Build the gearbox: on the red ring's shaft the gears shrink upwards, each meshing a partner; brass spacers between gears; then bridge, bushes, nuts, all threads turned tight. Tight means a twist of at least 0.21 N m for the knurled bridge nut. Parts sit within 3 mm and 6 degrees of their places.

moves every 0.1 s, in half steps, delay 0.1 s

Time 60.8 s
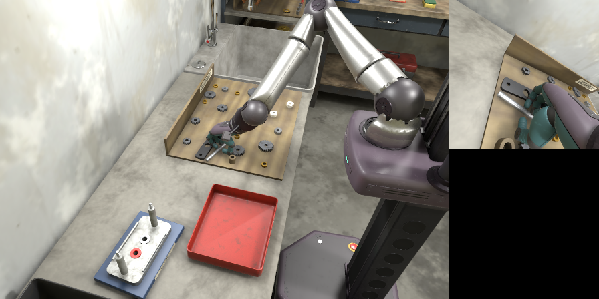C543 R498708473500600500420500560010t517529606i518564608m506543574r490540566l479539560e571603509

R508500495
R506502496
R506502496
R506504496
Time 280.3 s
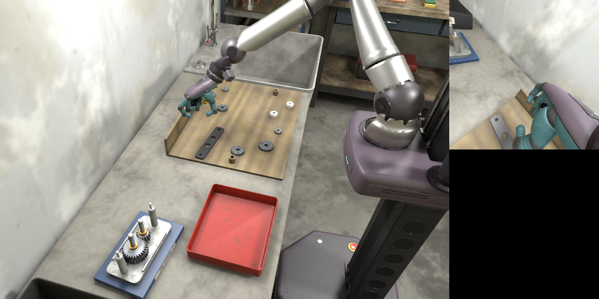C543 R482676482502598483401500488030t516516607i516578608m506543574r490540566l478539559e583579502

R542532622500504500500
R542536622500506500500
R542538620
R542542618500504500500
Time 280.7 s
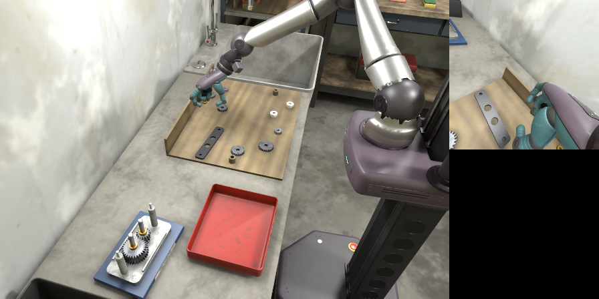C543 R489682504502598482400500491030t516516607i516578608m506543574r490540566l478539559e593589511

R542546616500504500500
R539550608
R534550596502504500500
R527550578
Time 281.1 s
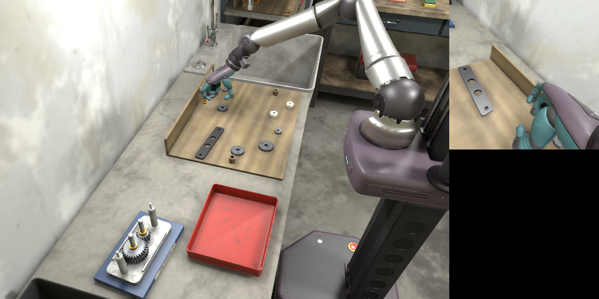C543 R496691524501598482400500493030t516516607i516578608m506543574r490540566l478539559e598601518

R522548561
R517544539
R510538523
R505524510
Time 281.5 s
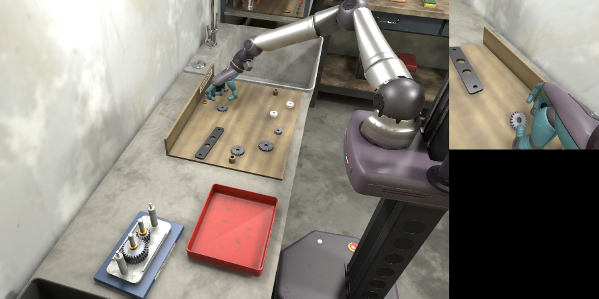C543 R499700534501598483400500493030t516516607i516578608m506543574r490540566l478539559e599609520

R502510502
hold
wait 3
R500498494
hold
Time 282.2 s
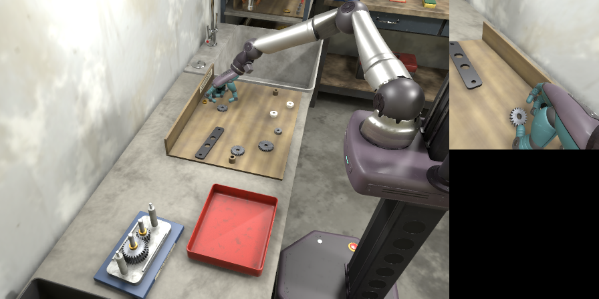C543 R499702534501599483400500493030t516516607i516578608m506543574r490540566l478539559e599610520

hold
hold
R502502498
R502510498
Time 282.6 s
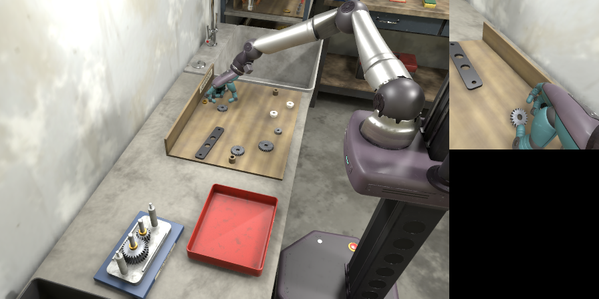C543 R499702534501599483400500493030t516516607i516578608m506543574r490540566l478539559e599610520

R502522498e500522504
R502532498
R502530498
R502524498
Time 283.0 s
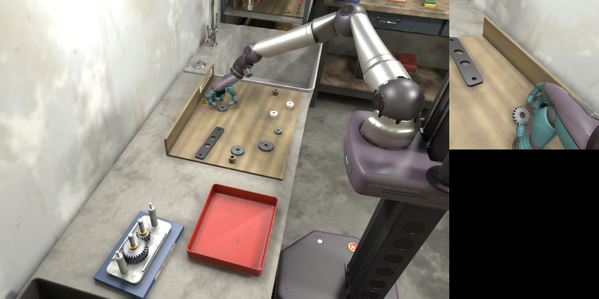C543 R499707534501599483400500493030t516516607i516578608m506543574r490540566l478539559e599614521

R502516496
R502512496
hold
hold
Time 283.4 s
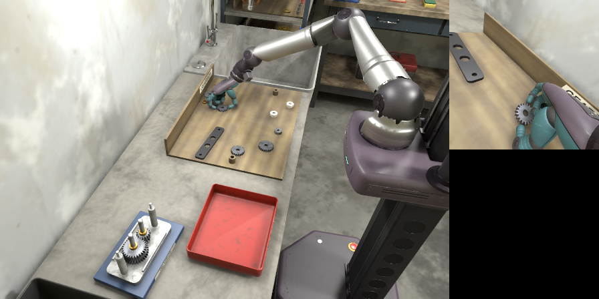C543 R499709534501599483400500493030t516516607i516578608m506543574r490540566l478539559e599616521

Rt501505500i501496500
R502500500
Ri500495500
Rt500503500i500495500
Ri500495500
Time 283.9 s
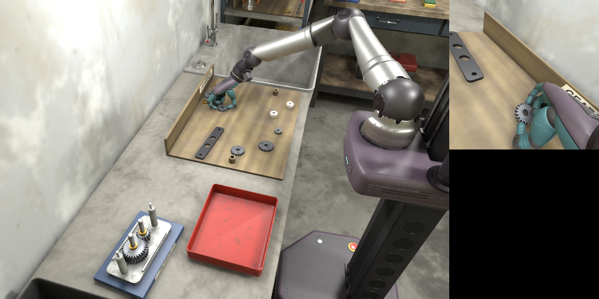C543 R499709534501599483400500493023t517521607i516573608m506543574r490540566l478539559e598616521

Rt500502500i501495500
Rt499498500i500499500
Rt499501499i500498499m500500499r500500499l501500499
R502498498t500503499i501496498m500500497r500500497l501500497
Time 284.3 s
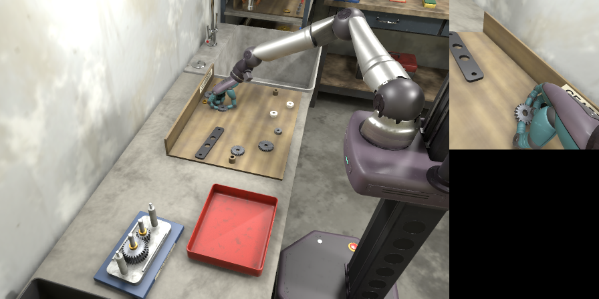C543 R499709534501599483400500493021t516521607i517570608m506543574r490540566l478539559e598616521

R502492498
R502484498t501505499i501495499m500500497r500500497l501500497
R500472498m500500497r500500497l501501497
R500464498i500494499m500500497
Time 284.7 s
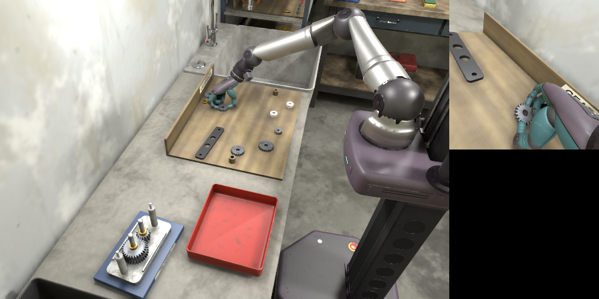C543 R499708534501599483400500493019t517522606i517569608m506543571r491540562l479539556e599614521

R502458498m500500497r499500497l500500498
R502456498i501494498m500500497l500500498
R502466498m500500497r500501497
hold
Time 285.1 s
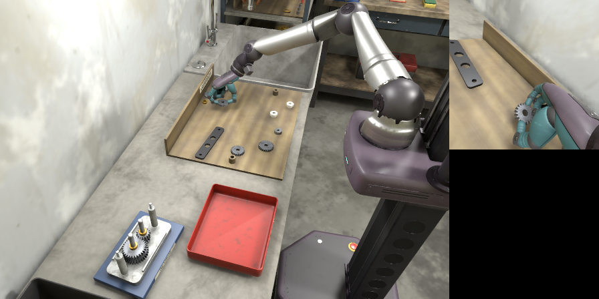C543 R499701534501599483400500493019t517523607i517569608m506543566r490540559l479540553e600610520

Rm500501497l500501499
hold
Rr499501499l500501499
hold
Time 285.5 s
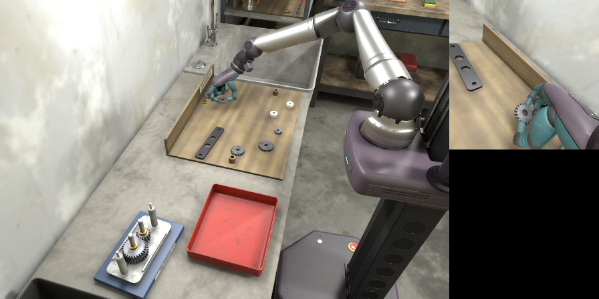C543 R499700534501599483400500493019t517523607i517569608m506544563r490542556l479541551e600609520

hold
R497478488m500501499r500502499l500501499
R492460474
R485444453
R478442433500498500500
R470442410500496500500
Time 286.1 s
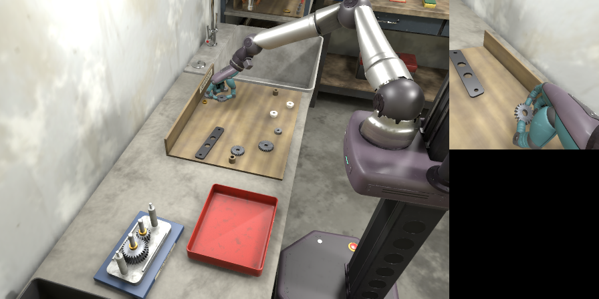C543 R497693529501599483400500493020t517523607i517569608m506545562r490543556l478542551e599601518

R465446394500496500500
R463450386500496500500e468442470
R460454382500494500500
R458458382
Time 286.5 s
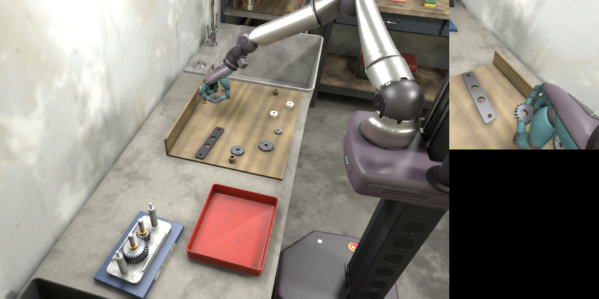C543 R491684510502599483400500491020t517523607i517569608m506545562r490543556l478542551e593590512

R458460380498494500500
R460464378
R460466378500494500500
R460468378500494500500
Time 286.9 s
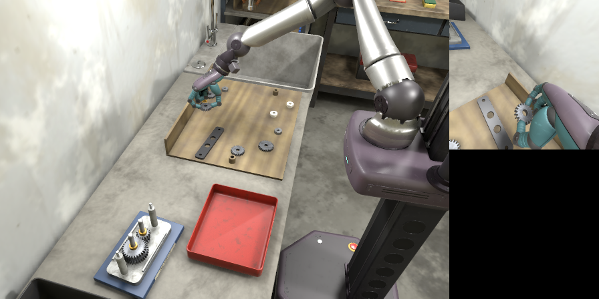C543 R483677488503598482401500488020t517523607i517569608m506545562r490543556l478542551e584581504

R458468378500494502500
R458472378500496502500
R458472378500496502500
R458476378500494500500
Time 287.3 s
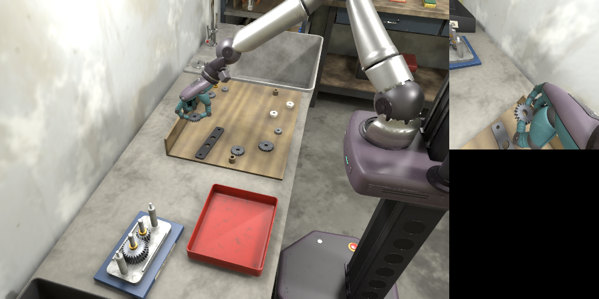C543 R475672466503598483401500484020t517523607i517569608m506545562r490543556l478542551e573574492

R458476376500494500500
R458478376500494500500
R460480378
R458482378500496502500
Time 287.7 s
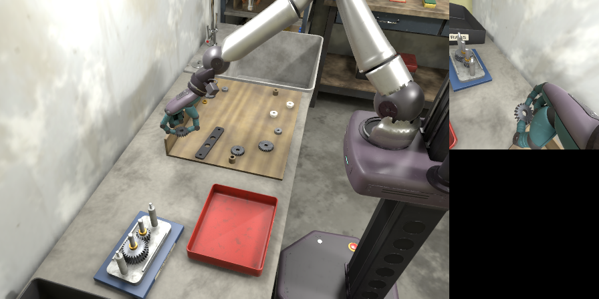C543 R467668444504598483402500481020t517523607i517569608m506545562r490543556l478542551e563570478

R458484376500494502500e447500425
R458486376500494500500e447506425
R460490378500494500500e447510423
R460494378e449514419
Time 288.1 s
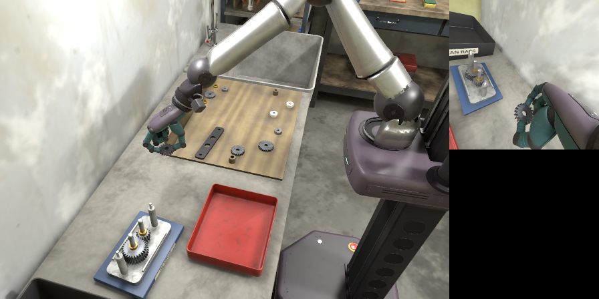C543 R459666421504598483403500477020t517523607i517569608m506545562r490543556l478542551e553570464

R460498380500496502500e449520419
R461504386500494502500
R463508396
R470518412500496500500
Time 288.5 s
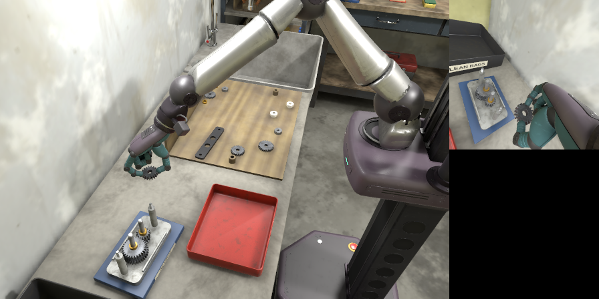C543 R451666400504599483403500474020t517523607i517569608m506545562r490543556l478542551e545574451

R477522427
R487528453
R492528472
R497518488
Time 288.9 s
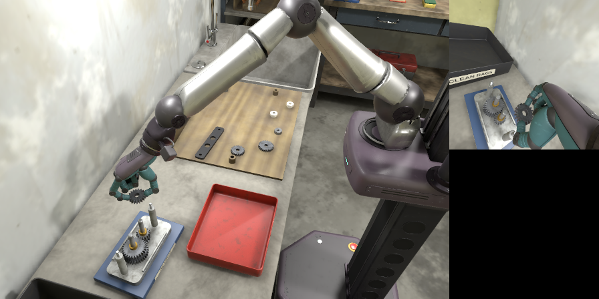C543 R447671387505599484404501473020t517523607i517569608m506545562r490543556l478542551e540579443

hold
hold
hold
hold
hold
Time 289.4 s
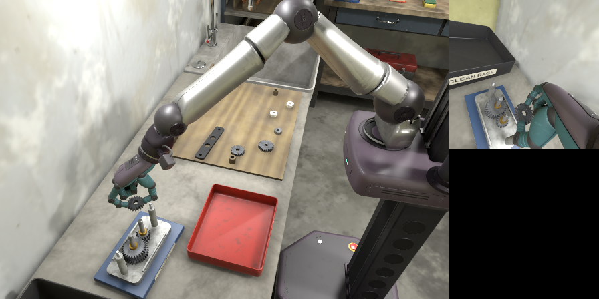C543 R447673386505599483404500473020t517523607i517569608m506545562r490543556l478542551e539580442

R504498506
hold
hold
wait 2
R509510479
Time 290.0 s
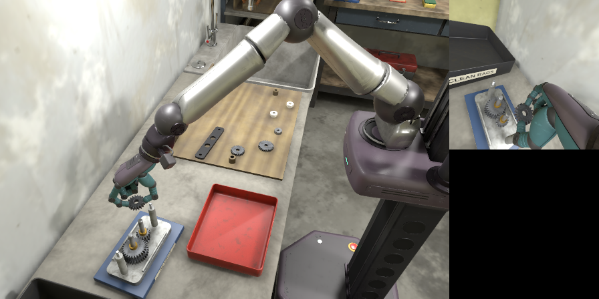C543 R447673387505599483404500473020t517523607i517569608m506545562r490543556l478542551e539580442

R513524461
R513530461
R509526481
R504520498
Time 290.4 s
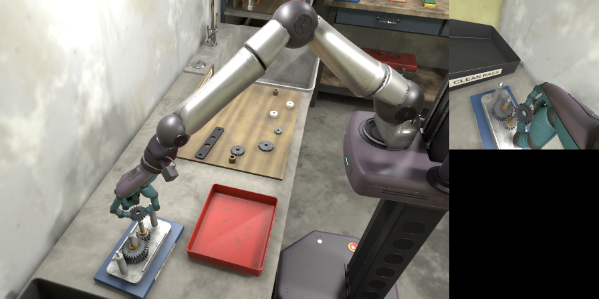C543 R449678381505599484404500473020t517523607i517569608m506545562r490543556l478542551e538581437

R502518502
R502516502
R502514500
R502510502
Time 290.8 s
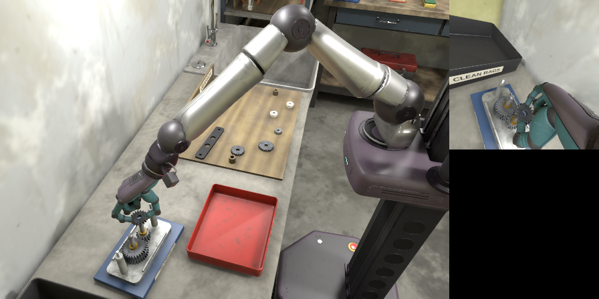C543 R449681381505599483404500473020t517523607i517569608m506545562r490543556l478542551e537583437

R502512502
R502526502
R504540502
R504544502
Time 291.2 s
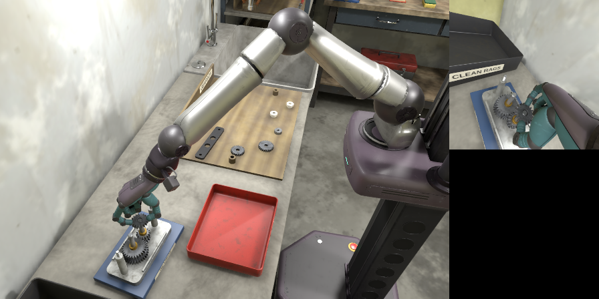C543 R449686381505598483404500473020t517523607i517569608m506545562r490543556l478542551e535585436

R502534502
R502524502
R502516502
R502510502
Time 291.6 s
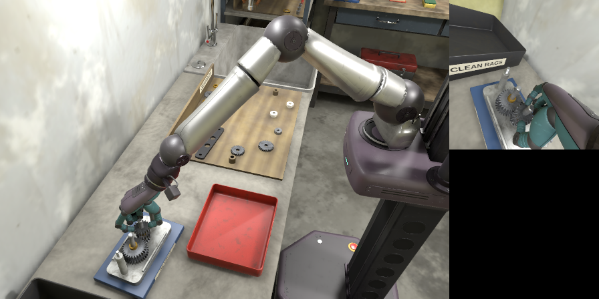C543 R449692381505598483404500473020t517523607i517569608m506545562r490543556l478542551e534588435

R502506502
R502502502
hold
hold
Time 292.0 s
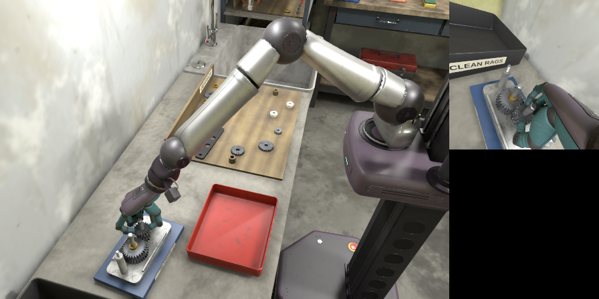C543 R448693381505599483404500473020t517523607i517569608m506545562r490543556l478542551e533589435

hold
Rt500502500i501497499
Rt501500500i500499500
Rt500498500i500502500
R504494500t499495500i499504500
R504486502t497494500i499507499m500499503r500499502l500499501
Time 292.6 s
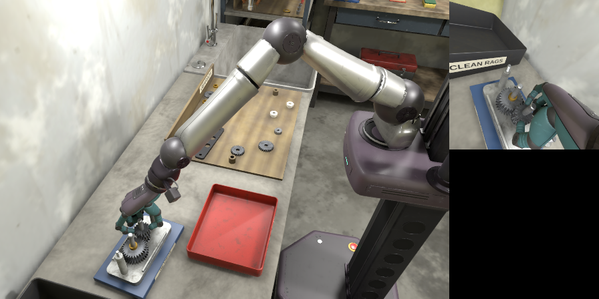C543 R449693381505599483404500473024t517520607i517572609m506545562r490543556l478542551e534588435

R504474502t499497499i499505499m500498507r500496504l501498505
R502454502i500502499m500498507r500499505l500499504
R502434502t500501500m500499507r500499503l501498504
R500412502m500500505r500501504l500499504
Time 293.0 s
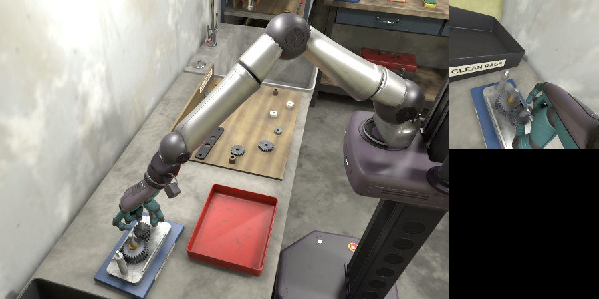C543 R449686381505599483404500473027t516517606i516576607m506543570r490541561l478540555e536585436

R502404502l501499504
R502428502m500501502r500500503
Rr500500502
R502490502
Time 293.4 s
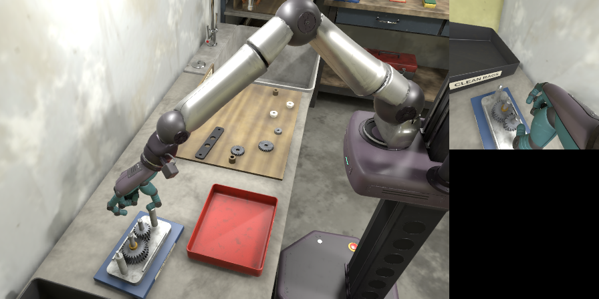C543 R449673381505599483404500473028t516518607i516576607m506544574r490541564l479539559e540579437

Rr500499501
Rr500499501
hold
Rt501498504i500503506m500500505
Rt502491513i501512515m499503522
Rt501481516i502523516m498524542
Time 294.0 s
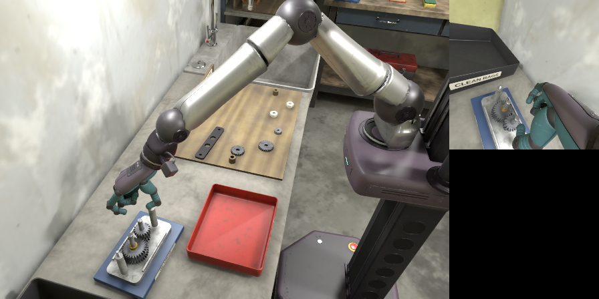C543 R449673381505599483404500473030t516516610i516579612m506543578r490540566l479539559e540578437

Rt500475511i505523509m499548542
Rt501480503i506511502m501556525
Rt498491499i505505499m502535506
Rt498496499m501518500
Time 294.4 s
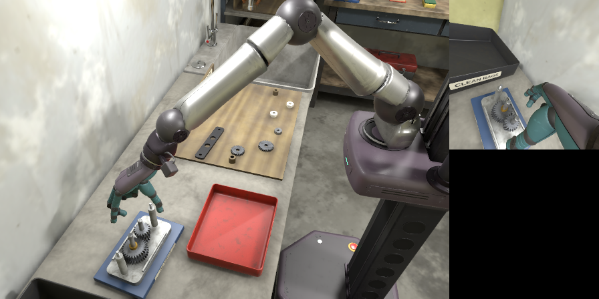C543 R449673381505599483404500473095t518490624i522604625m505596626r490540566l479539559e540579437

hold
Rt499499500
hold
R504496502t500506502i500492502m500494500
R509486507t500513501i500483501m500488500
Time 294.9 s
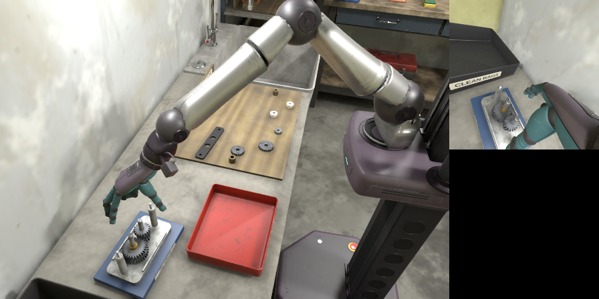C543 R449673381505599483404500473096t515488623i524605624m506606625r490540566l479539559e540578437

R517474517t500513501i500485501m500488500
R532466534500498500500t500511500i500489500m500488500
R547468551502496502500t500506500m500488500
R565478570502494502500i500496500m500495500
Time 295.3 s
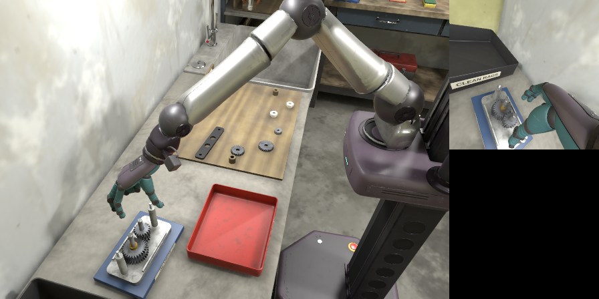C543 R452669385505599484404500472070t515504627i523587626m506590625r490540566l479539559e544573442

R578486583504492502500t500502498i500497500m500495500
R586494593504492502500t500499500i500499500
R590500594504492502500t500505501i500496500m500494500r500500499l500501499
R592506596504492502500t500502500i500500499m501500500r500500501l500500501
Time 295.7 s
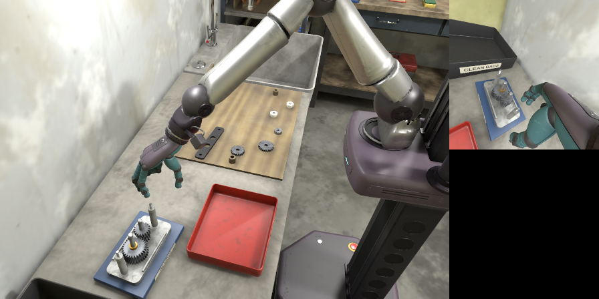C543 R466667400504599486405499468064t515505625i523584626m506583625r490540566l479539559e555564454

R593510598504492502500t500506500i500499500m500499500r500500499l500501500
R593514598506490502500t500501499i500501500m500502500r500500501l500500501
R591516598506490502500i500499500m500500499
R590518596504490502500t500501500i500501500m500501500
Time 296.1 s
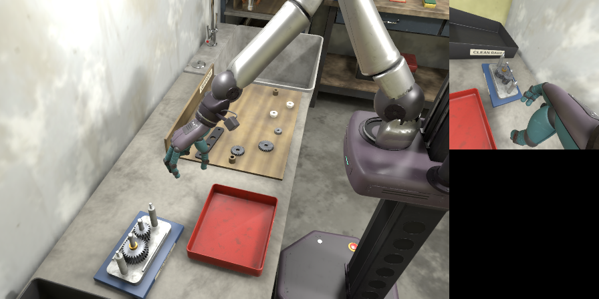C543 R482669418503599490407499463059t515509624i523583625m506583625r490540566l479539559e567561468

R590520596504492502500i500501500
R590524596504492502500
R590524596504492502500
R590528594504492500500
